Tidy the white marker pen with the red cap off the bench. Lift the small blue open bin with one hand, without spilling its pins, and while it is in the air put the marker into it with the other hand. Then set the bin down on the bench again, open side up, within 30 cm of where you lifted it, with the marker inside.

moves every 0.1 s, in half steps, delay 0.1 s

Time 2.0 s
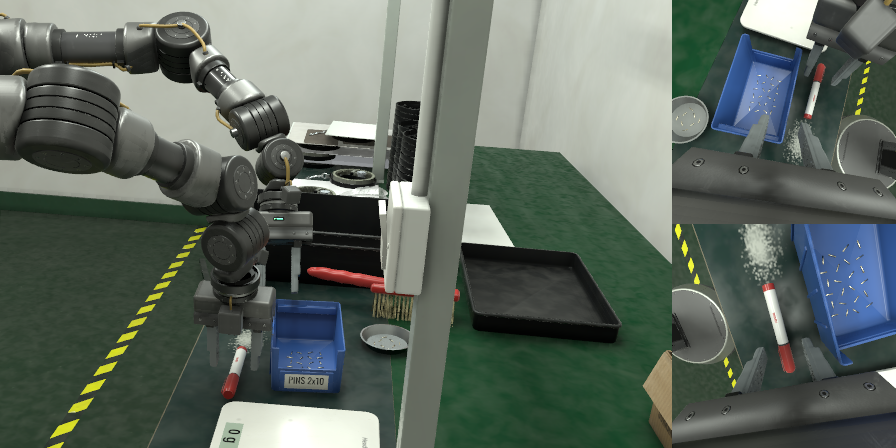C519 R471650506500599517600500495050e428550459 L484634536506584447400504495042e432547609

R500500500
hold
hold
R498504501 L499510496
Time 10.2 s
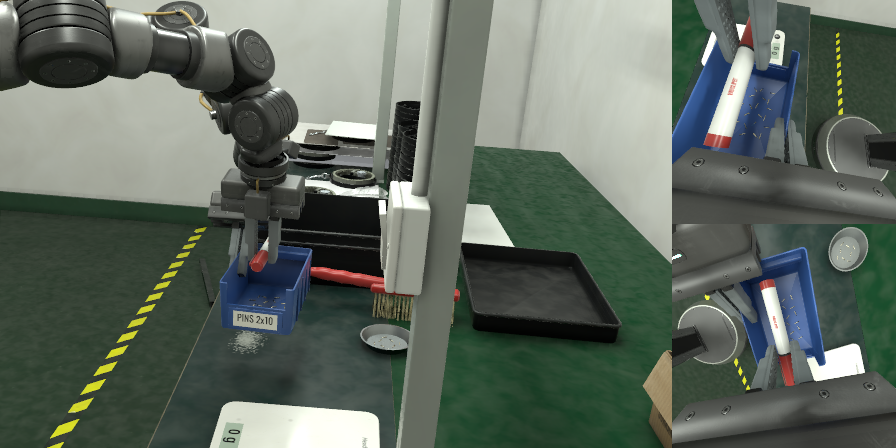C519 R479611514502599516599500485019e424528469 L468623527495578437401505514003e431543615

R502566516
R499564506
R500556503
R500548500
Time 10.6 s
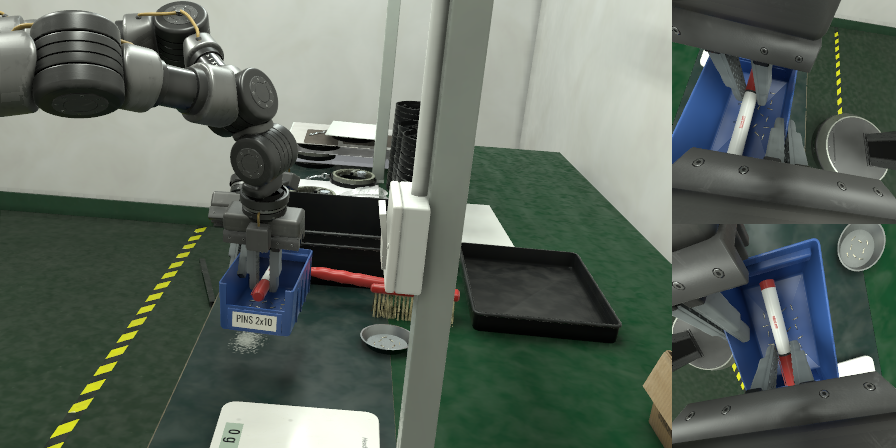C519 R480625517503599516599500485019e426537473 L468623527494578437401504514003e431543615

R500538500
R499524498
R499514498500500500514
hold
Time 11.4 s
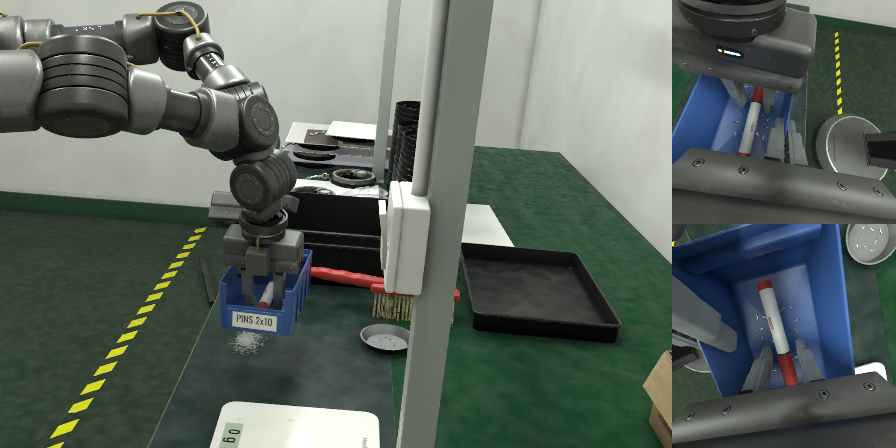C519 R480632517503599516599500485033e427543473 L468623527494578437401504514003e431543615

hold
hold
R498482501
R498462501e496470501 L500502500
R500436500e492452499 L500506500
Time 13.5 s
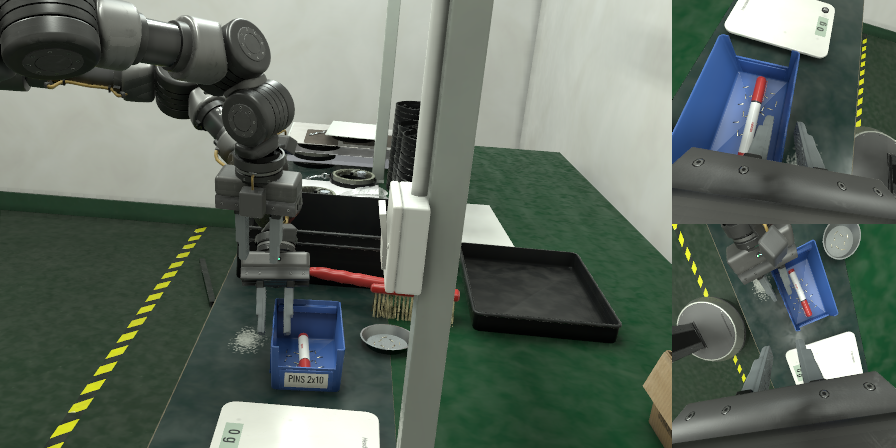C519 R478606505503599516599500485033e423524461 L484647526505577437400504497030e433563605

L498498501
L498486504
L499468508
L501442517
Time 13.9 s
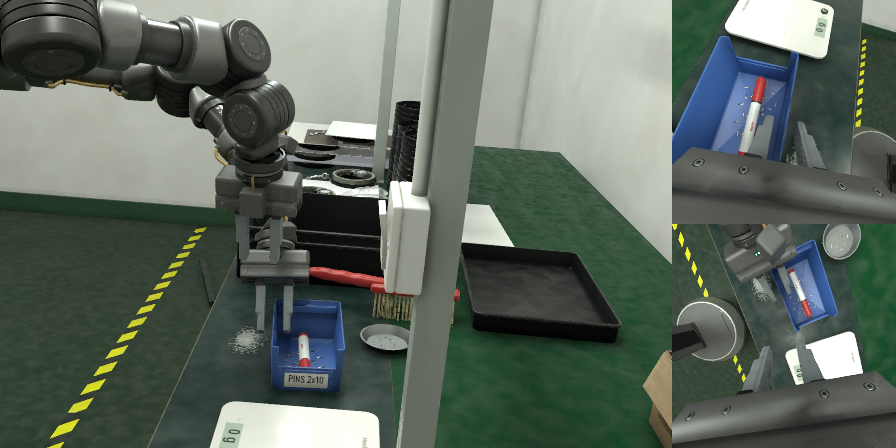C519 R478606505503599516599500485033e423524461 L483645527505577437400504497030e433562605

L499420524
L499410531e494428541
R500498500500500500540 L498414532500502500540
R500498500500500500540 L500434526500502500540
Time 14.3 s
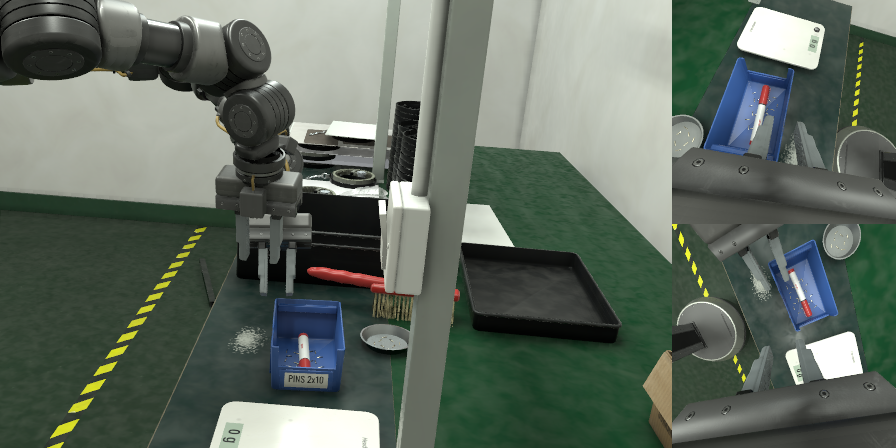C519 R478606505503599516599500485033e423524461 L483630532506577437400505497030e432551612

R500500500500500500540 L501458517500500500540
R500500500500500500527 L501480507501500502540
L500494503501500502527
hold
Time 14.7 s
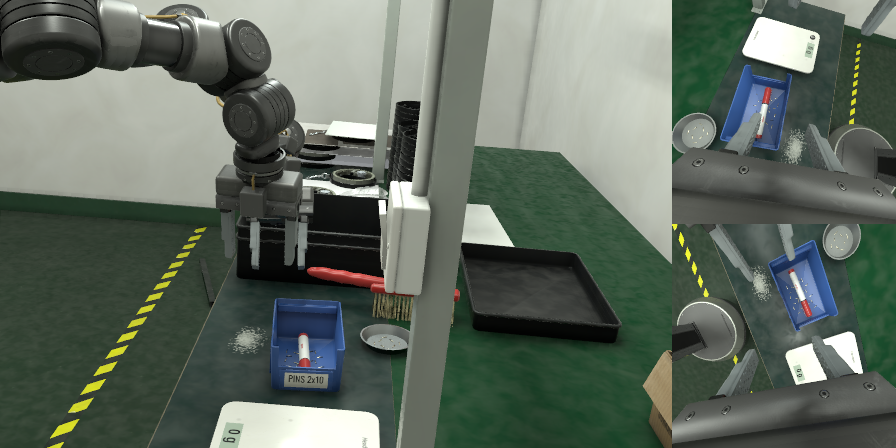C519 R478606505503599516599500485075e423524462 L484622535505578437400504497069e431544616

hold
hold
hold
hold
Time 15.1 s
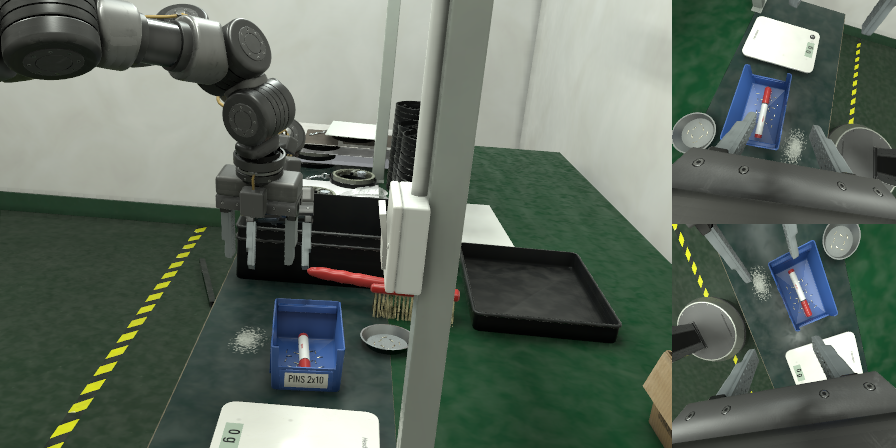C519 R478606505503599516599500485075e423524462 L484622535505578437400504497075e431544616

hold
hold
hold
hold
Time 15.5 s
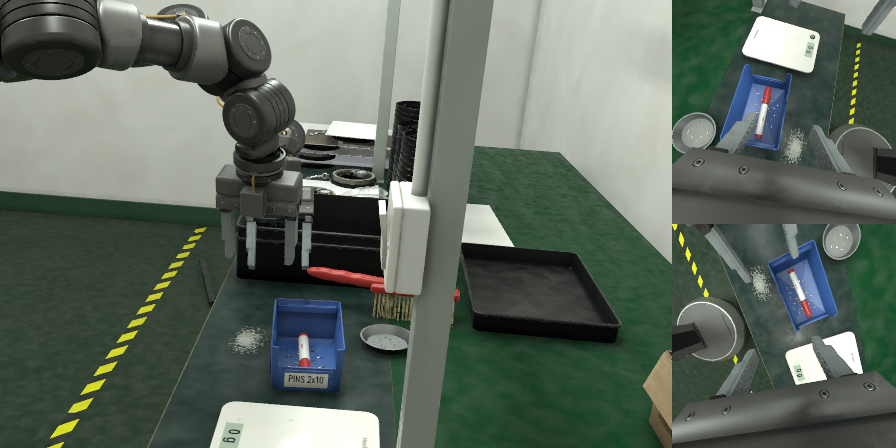C519 R478606505503599516599500485075e423524462 L484622535505578437400504497075e431544616

done
